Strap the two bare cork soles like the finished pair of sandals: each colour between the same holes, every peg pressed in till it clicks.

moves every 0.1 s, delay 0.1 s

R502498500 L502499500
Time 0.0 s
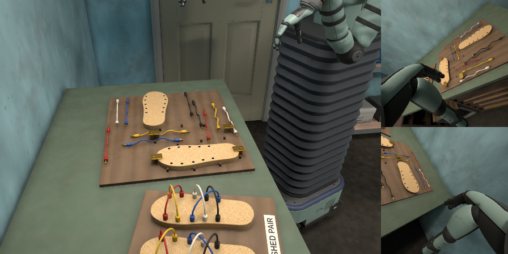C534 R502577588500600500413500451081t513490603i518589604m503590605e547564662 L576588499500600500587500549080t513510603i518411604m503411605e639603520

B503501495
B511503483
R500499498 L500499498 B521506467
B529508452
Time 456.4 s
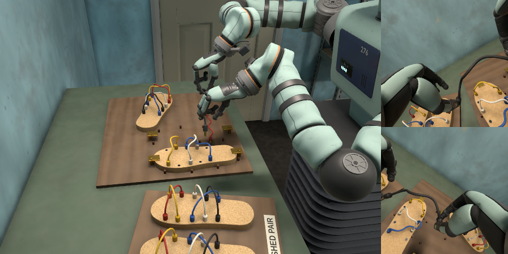C534 R509605449501599484400502503000t513530604i513549605m506538553e538571530 L510608420471594516591522535015t513480604i513441605m506463563e568597354

L498513501
L497515502501501499500t500497500i500503500
L498512502t500495499i500504499m500500499
L499507501t500498500i500502500m499500500
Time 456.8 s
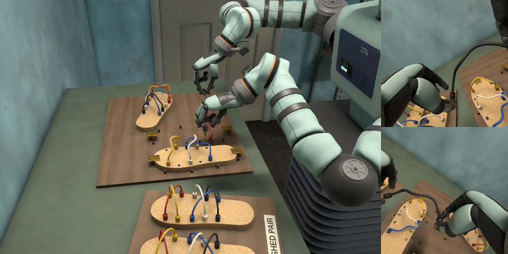C534 R509605449501599484400502503000t513530604i513549605m506538553e538571530 L509614420473595517592520534012t513478604i513443605m506463562e570600354

L500503501t500496499i500504499
Lt501492498i501508498m500500498
Lt500499500i500501500m501500500
Lt500503501i500497501m500500501
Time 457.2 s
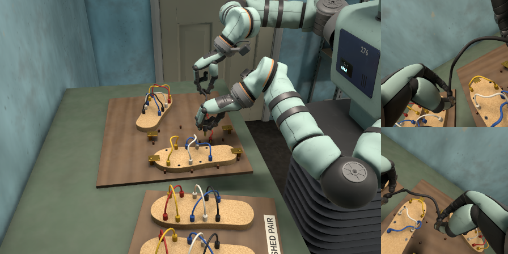C534 R509605449501599484400502503000t513530604i513549605m506538553e538571530 L508615420473595517592521534003t513472603i513449604m505463561e570601355

Lm500500501
hold
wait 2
Rt502513496
L501497500
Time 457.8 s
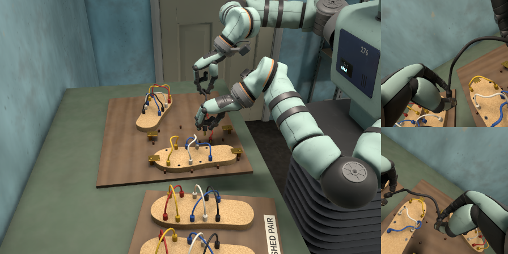C534 R509605449501599484400502503001t513530604i513548605m506538553e538571530 L508615420473595517592521534010t513477604i513445605m505463562e570601355

hold
L501498501
Lt500497500i500502500
Lt500495500i500505500
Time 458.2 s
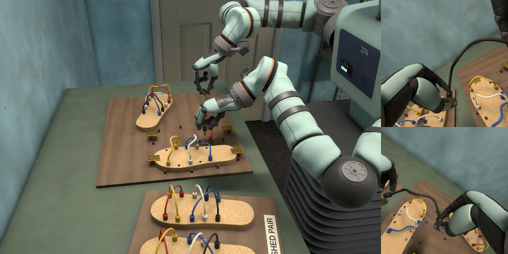C534 R509605449501599484400502503001t513530604i513548605m506538553e538571530 L508615420473595517592521534009t513476605i513445605m505463562e570601355

Lt500495500
L501498500t500495500i500505500
Lt500495500i500505500
Lt500495500i501505500
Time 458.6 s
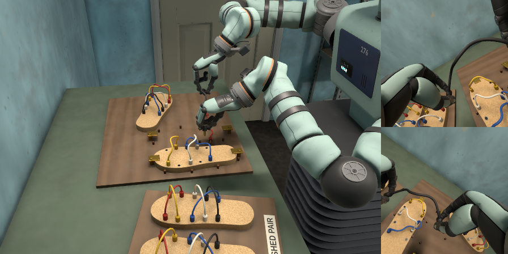C534 R509605449501599484400502503001t513530604i513548605m506538553e538571530 L508615420473595517592521534002t513471605i513450606m505463562e570600355

Lt500496498i501505498
Lt501491496i502510496m500500498
Lt501487494i502513494m500500497
Lt501487495
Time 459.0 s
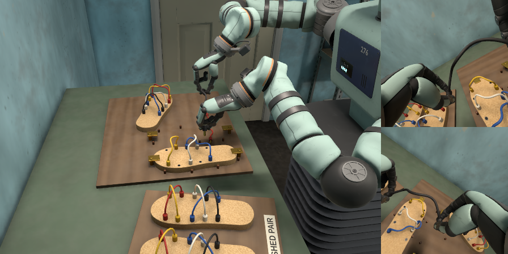C534 R509605449501599484400502503001t513530604i513548605m506538553e538571530 L508615420473595517592521534000t513470604i514452605m505463561e570600355

R501500500 L501499501t501487496m500500497
R501504500497501501500 L501502501502501500500
R502510500494502501500 L500506502505502500500t501491498i501508498m500500497
R503518500489502501500 L500512503509503500500t501495499i501505499
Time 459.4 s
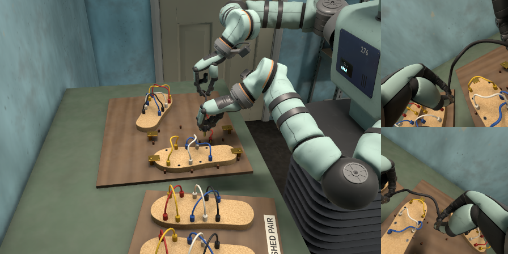C534 R509607449500598480400501505001t513530604i513548605m506538553e538574531 L508617421473594521592519533000t512470604i513451605m506463558e571602354

R503525499485503501500 L499517504513504499500m500500497
R503529499483504501500 L499520505514504499500i501506498
R504531499483504502500 L499521505515504500500
R504532499482504502500 L499521505516504499500
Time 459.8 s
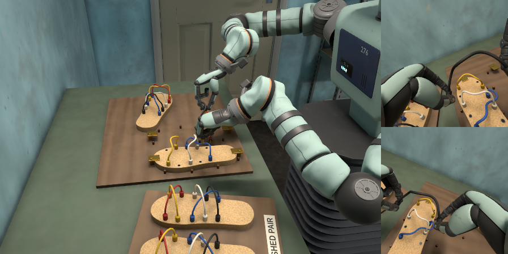C534 R510620448497590457400501510001t513530604i513548605m506538553e542591538 L507626423476588542594511531001t513471604i514451605m506463555e578609351

R504532499482505502500 L498521505515504499500t501494498
R503532498483505503500 L498522505515503499500
R503531498483504503500 L499522505515503499500t502493498i501507498m500499499
R503528499486503502500 L500519504512502499500
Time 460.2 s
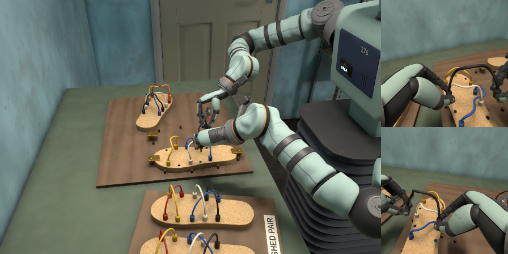C534 R511635446490575435401502516001t513530604i513548605m506538553e552609544 L506636426481576562596502527001t513470604i513451605m506463555e585617350

R503524499490502502500 L500517503509501500500t501493498
R502517499494502502500 L500513502505501500500
R501510500 L500508501
R501504500499500500500 L501504500501500500500
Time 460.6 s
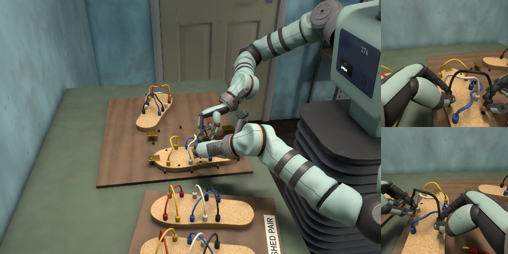C534 R511643446487568428402501519001t513530604i513548605m506538553e558617545 L506642427482571568597500526001t513470604i513451606m506462554e588621351

L501501500
hold
hold
R501499501 L501499501
R501501501 L501501501
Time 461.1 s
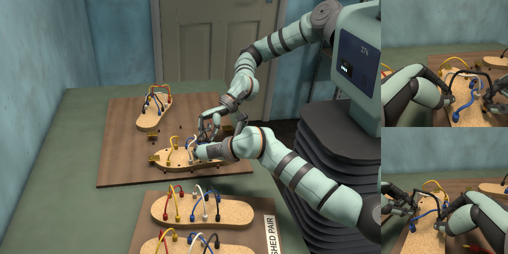C534 R511643446487568427402502519001t513530604i513548605m506538553e558617545 L506643427482570569597499526001t513470604i513451606m506462554e589621351

R501502502 L502502501
R501503502 L502503502
R501503501502500501500 L501504502
R501503499503500501500 L501504501
